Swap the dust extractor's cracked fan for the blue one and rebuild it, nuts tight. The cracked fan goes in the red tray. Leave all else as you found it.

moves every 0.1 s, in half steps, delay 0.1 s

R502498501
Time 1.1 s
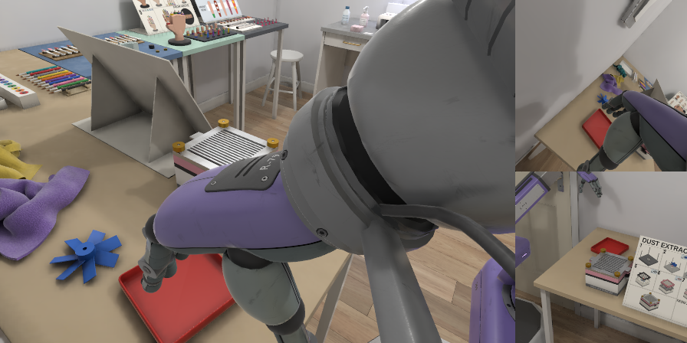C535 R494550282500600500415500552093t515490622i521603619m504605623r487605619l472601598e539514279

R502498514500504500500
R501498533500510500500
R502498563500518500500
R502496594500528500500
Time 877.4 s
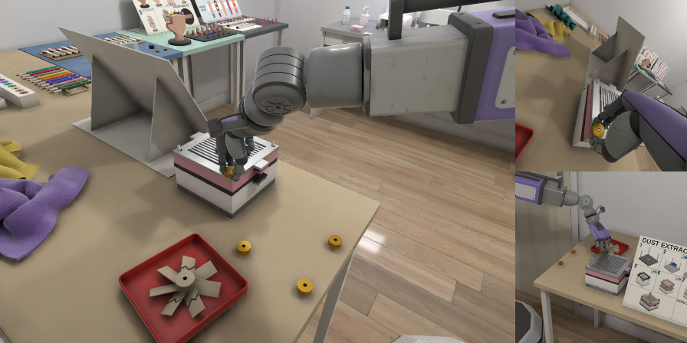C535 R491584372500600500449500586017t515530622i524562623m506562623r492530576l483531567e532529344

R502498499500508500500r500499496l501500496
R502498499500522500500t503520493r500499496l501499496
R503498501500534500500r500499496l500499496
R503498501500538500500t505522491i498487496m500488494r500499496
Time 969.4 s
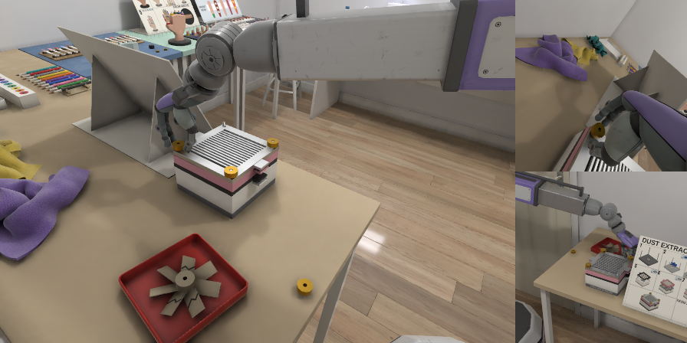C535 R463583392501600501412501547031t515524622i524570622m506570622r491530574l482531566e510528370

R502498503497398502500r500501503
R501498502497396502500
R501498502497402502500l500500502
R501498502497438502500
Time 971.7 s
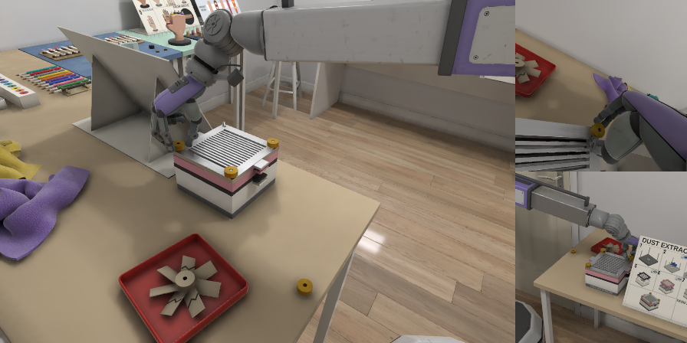C535 R463583393500600500410500457023t515527622i524564623m507566623r491531578l482532570e508529395

Rt501507498i499499499m499497499r500500498l501500499
Rt501510497i499497499m499495498r500499496l501499496
R502498499500508500500l502499496
R502498499502542499500t501509498i499496500m500496499r500499496l502499496
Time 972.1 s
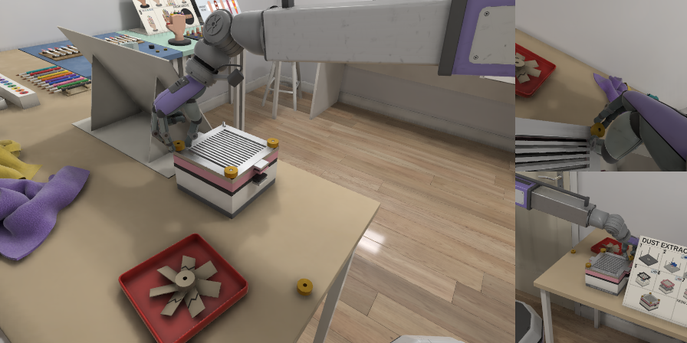C535 R463583393500600500409500459019t515529621i523563622m506564622r492531575l482532567e508529395

R502498499502580499500t501511497i499495499m500495499r500499496l502500496
R502498499500600500500t501513496i499494498m500494498r500499496l501499496
R503498501501604502500t502515495i499493498m500493497r500499496l501499496
R502498499503602501500t502516495i499492498m500491497r500499496l500499496
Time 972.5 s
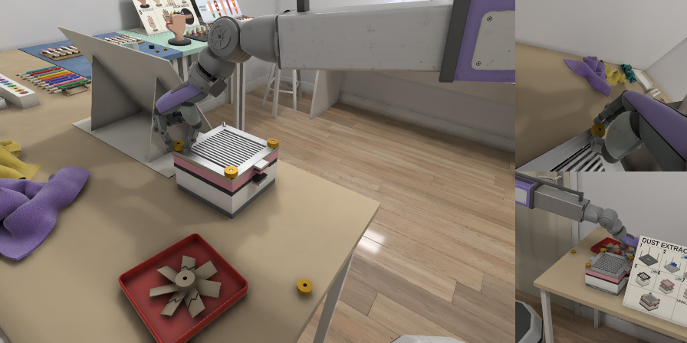C535 R463583392501600499401501514018t514530621i523563622m506564622r492530572l483531563e512529384

R502498499503602501500t503518494i499491498r500499496
R502496499503604501500r500499496l500500498
R500498500502604499500m499490496r500500496l501501498
R501498502502606499500r500500496
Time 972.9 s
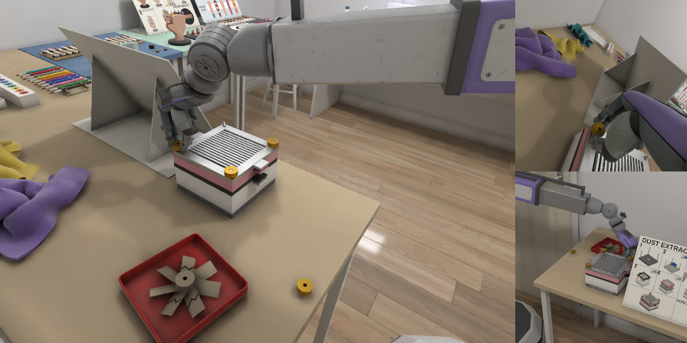C535 R463583392500600499437501578017t515532621i524563623m507565623r492528568l483530559e508529367

R501498502503604498500
R503498501503604498500
R503498501502604499500r500500497
R503498501501604497500
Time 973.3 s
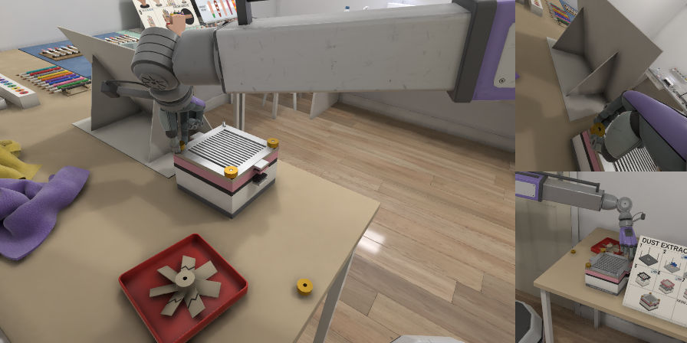C535 R462583392499600500508501600017t515531621i524563623m506564622r492529566l484531557e491529358

R503496501501598497500
R503496501501562497500
R503496501499524498500
hold
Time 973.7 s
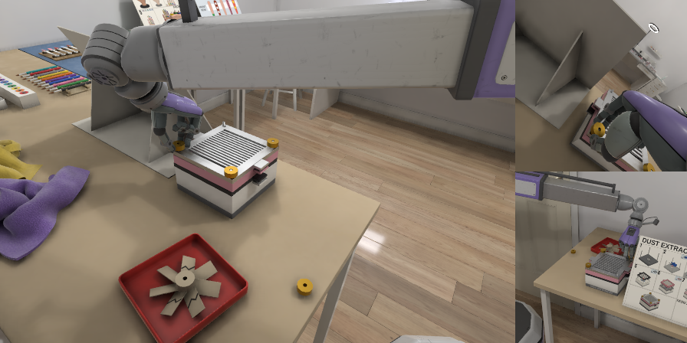C535 R462583392500600500559500581017t516531621i524563623m506564622r492528565l484531557e474529361

hold
R503496501500496500500t500513495i499493498m500493497
R503494501500486500500t500504498i499498499m500498499r500500499l500500501
R503494501500452500500t500499500i500501500m500501500r500500501l500500501
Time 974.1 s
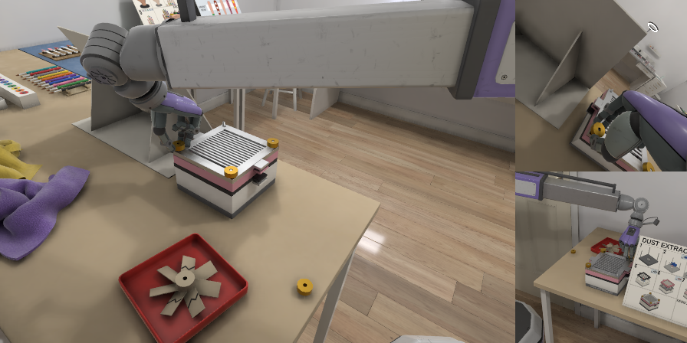C535 R462583392500600500558500581018t516531621i524563623m506564622r492529565l484531557e473529361

R503496501500418500500r499500500l501500500
R504496500500402500500i500501500m500501500r500500499l501500500
R503496501500398500500t499500500m500501500r500500499
R503498501499396503500t500498500i500502500m500503500
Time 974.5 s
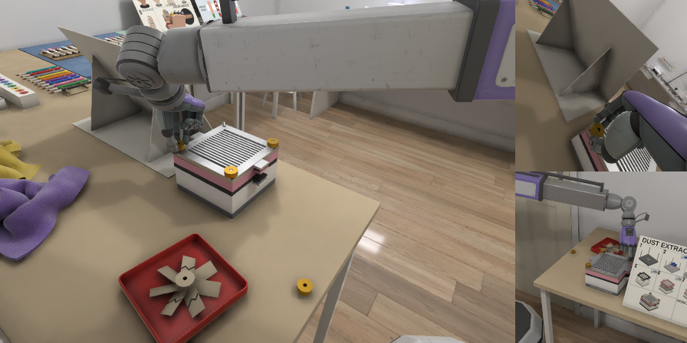C535 R463583392501600500504500600021t516529622i524566623m506565622r492528565l484531557e486529358

R503498501499396503500t500496500i500503500m500504500
R504498500499398503500m500503500
R504496500499398503500i500502500r500500503l499500504
R504496502499398503500i500502500m500501500r500500505l499500505
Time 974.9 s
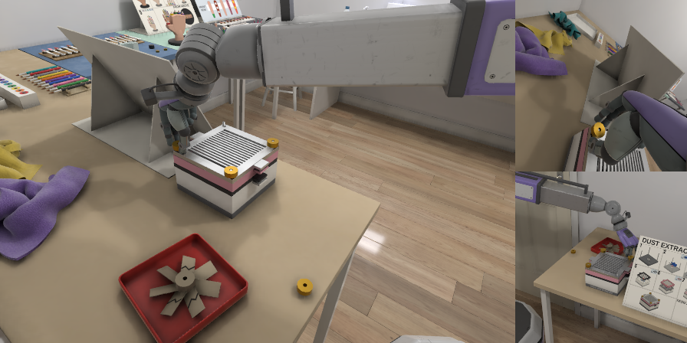C535 R463583392502600500434501575028t516526622i524568623m506569622r492528565l484531557e504528364

R502496503499398503500t499499500r499502509l499501510
R502498503498398504500l500500506
R502498503498398504500i500501500r499501504l500501504
R501498502497398502500r500501503l500501502
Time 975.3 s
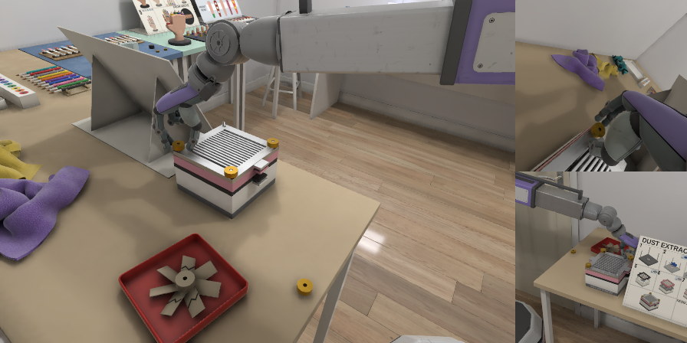C535 R463583392501600501400501502030t515525622i524570623m506570622r492530574l482531565e512529384

R501498502497402502500m501501500r500501503l500501502
R501498502497438502500l500501502
R501498502497476502500l500501504
hold
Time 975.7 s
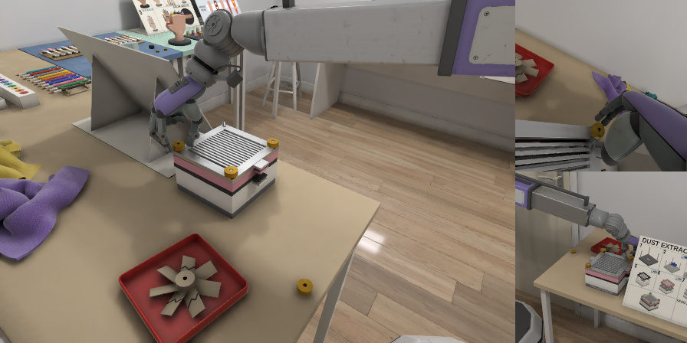C535 R462583393500600500410500457031t515525622i524570623m507571623r492531577l482532568e508529395

hold
Rt500501500m500499500
Rt500504500i500497500m500496500l500500501
hold
Rt500504500i500497500m500496500
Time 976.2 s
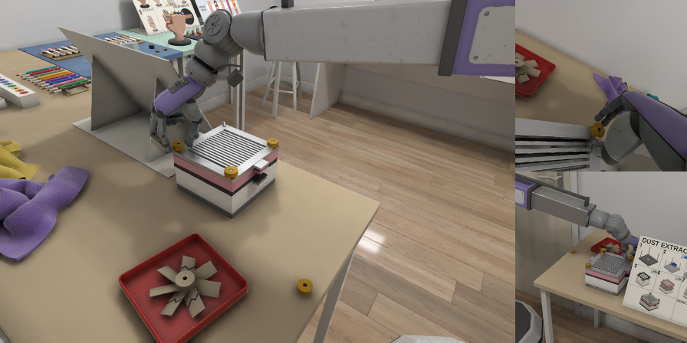C535 R462583393500600500410500457027t515527622i524569623m507569623r492531578l482532570e507529395

Rt500504500i500497500m500496500
Rt500499500i500497500m500496500
Ri500497500m500496500
Ri500496500m500498500
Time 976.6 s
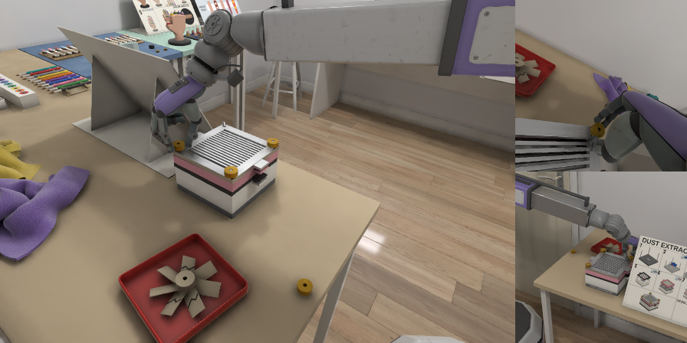C535 R463583393500600500410500457022t515528622i524565623m507564623r492531578l482532570e508529395

Rm500501500
Ri500496499
Rt501505499i499499499m499497499
Rt501512497i499495499m499493498r500499496l501499498
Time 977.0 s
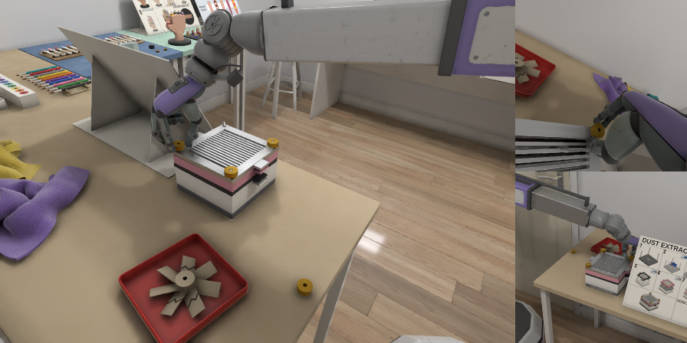C535 R462583393500600500410500457022t515527622i524563623m507565623r492531578l482532570e507529395

R503496501500506500500t501512497l501499496
R503496501502542499500t501513497i499493499m500494498r500499496l502499496
R502498499502580499500t502513496i499493498m500493497r500499496l502500496
R503498498501598502500t502514495i498492498r500499496l502500496
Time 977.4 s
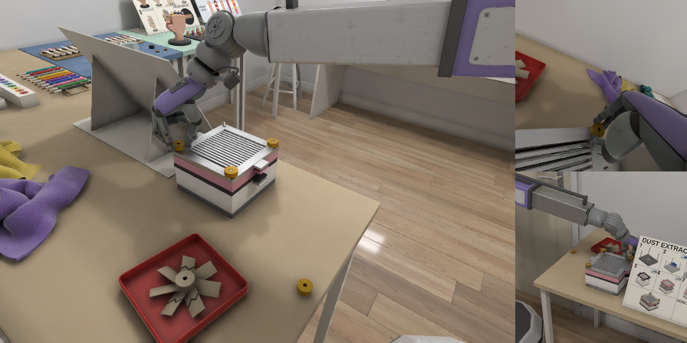C535 R462583393501600500403501476018t515530622i524563623m506563623r492530575l483531566e509529393

R503498498501604502500t502516495i498491498m500492497r500499496l501499496
R503498498503604501500t502517494i498490497m500490496r500499496l500499496
R502498499503604501500t503517494i498488497r500499496l500499496
R502498499503604501500r500499496
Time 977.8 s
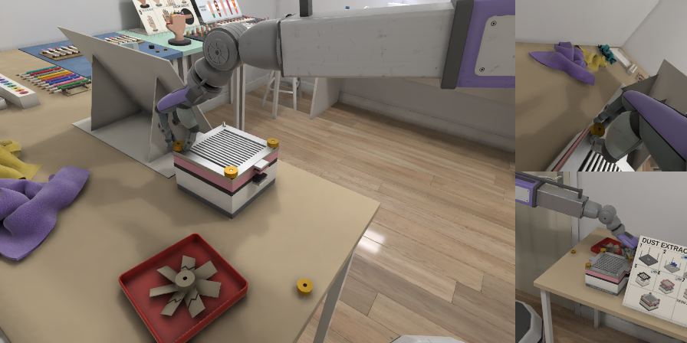C535 R463583393500600499413501549018t514531621i524563623m507563623r492529570l483530561e512529375

R502496499502604499500i498489497m499489496r500499496l501500498
R502496499502604499500
R502498499502604499500m499490496r500500497l500501499
R502498499502604499500
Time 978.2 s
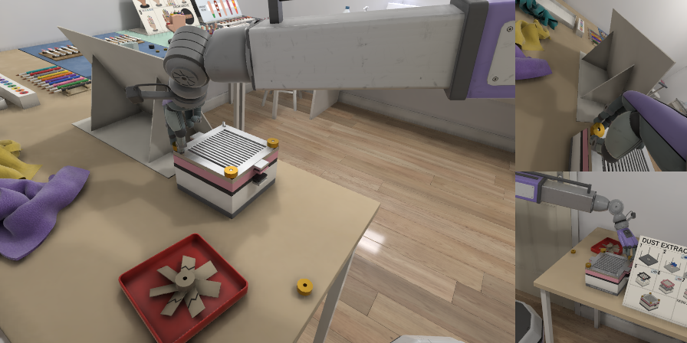C535 R463583393499600499470501596017t515530621i524563623m506562623r492528567l484530558e501529361

R500496500501606497500
R500496500501604497500t502518493r500500497
R500496500501596497500
R502496499501562497500
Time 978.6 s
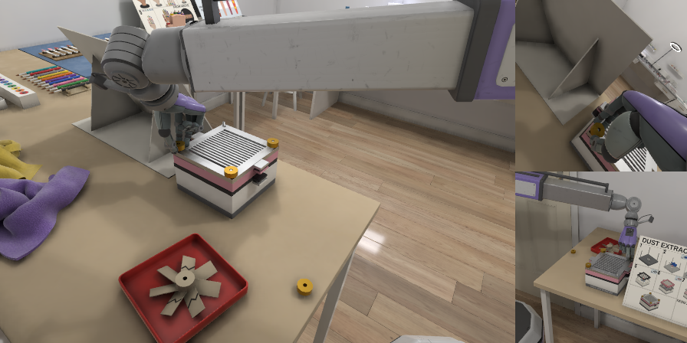C535 R463583393499600500544501590017t514530621i523563623m506562622r492528565l483531557e481529359

hold
R502496499499504498500
Rt502511496i499492498m500494497r499501498l501500500
Rt502508497i499494498m500495498r500501499
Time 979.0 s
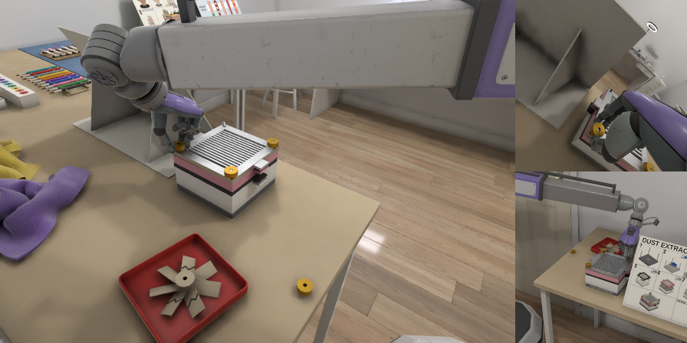C535 R463583392500600500560500580017t514530621i523563623m506562623r492528564l483531557e473530361

R503494501500496500500t501503499i500498499m500498499r500500499l500500501
R503494501500486500500t499500500i499500500m500499500r500499500l500500501
R501494502500454500500t499500500m500501500
R503496501498420501500t499500500i499500500
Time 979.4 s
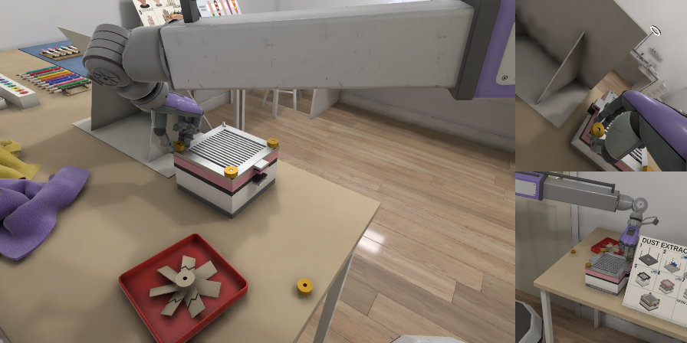C535 R463583392500600500552500585020t515529621i523565623m506563623r492528564l483531557e474529361

R502496499498402501500t500499500i500501500m500501500
R503498501501396502500t500497500i501502500m500503500
R503498501501398502500t500495500i501504500m500506500r500500503l500500504
R504498500499400503500t501496500m500506499r499502507l500500505
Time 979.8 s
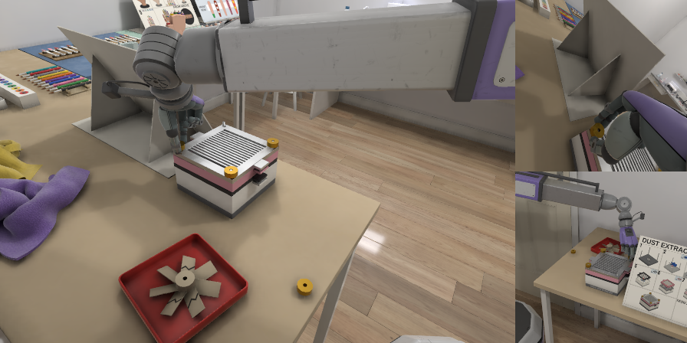C535 R462583393501600500484500599024t514527621i524567623m506566623r492528565l483531557e492529359

R504498500499400503500t501498500i500503500m500504500r499502507l500501509
R504498500499398503500m500501500r500501505l500501506
R504498502499396503500r500501503
R502498503499396503500r500501503l500501502
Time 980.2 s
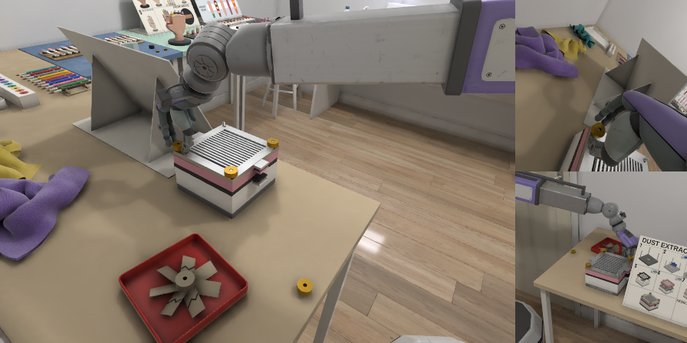C535 R463583392501600500422501562031t515524621i524570623m506571623r492529573l482531565e508528367

R502498503497398502500r500501503l500501502
R502498503497398502500r500501503l500501502
R502498503497398502500r500501503l500500505
R501498502497404502500l500500504
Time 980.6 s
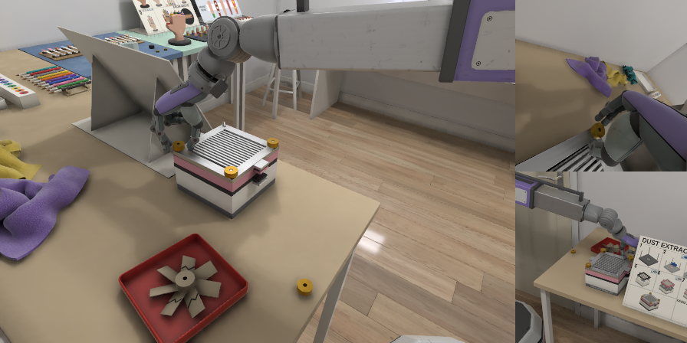C535 R463583392501600501400501492031t515524621i524570623m506571623r492531576l482532567e512529384

R500498500497438502500
hold
R504498500497496499500
hold
